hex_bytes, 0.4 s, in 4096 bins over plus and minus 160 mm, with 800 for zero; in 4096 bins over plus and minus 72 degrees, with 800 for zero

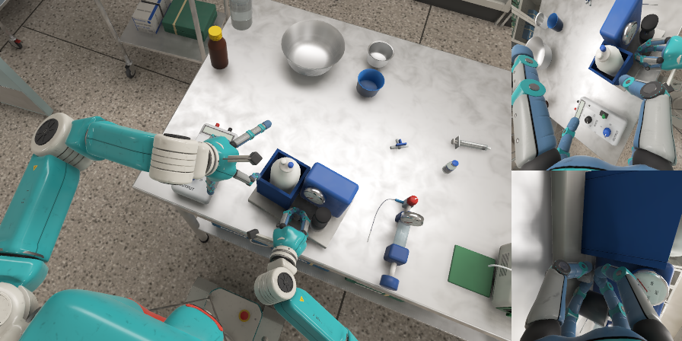R 100 881 240, 31 41 86, 76 -65 3, 7, tips 0 -18 122, 6 0 121, 0 3 120, -19 0 122. L -38 676 301, 44 82 36, 64 0 -77, 84, tips 0 49 123, 96 0 109, 0 -49 123, -96 0 109. Camera 929, -1 93 38, 100 1 0

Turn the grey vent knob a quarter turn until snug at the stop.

8058007FA89388D7A5FFF80080080080080080080080080080080080080080080080080080053C800800800800800800800800800800800800
